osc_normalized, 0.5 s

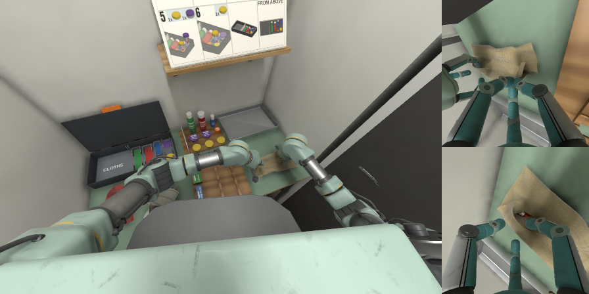R 500 -378 859, 41 -29 -87, -17 91 -38, 42, tips 0 -29 147, 25 15 146, -25 15 146. L 445 -216 871, 23 -52 -82, -50 66 -56, 0, tips 0 3 148, 7 -5 147, -5 -8 147. Base. Head -5 55. Camera 98 -9 1531, 57 -5 -82, -9 -100 0

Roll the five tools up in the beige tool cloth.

[-0.015, -0.031, 0.014, 0.148, 0.024, -0.340, 0.55, 0.000, 0.041, -0.012, -0.046, -0.028, -0.017, 0.044, -0.025, -0.016, 0.000, 0.000, 0.000, 0.000, 0.000, 0.000, 0.59, 0.000, 0.000, 0.000, 0.000, 0.000, 0.000, 0.000, 0.000, 0.000, 0.000, 0.000, 0.000, 0.000, 0.000]
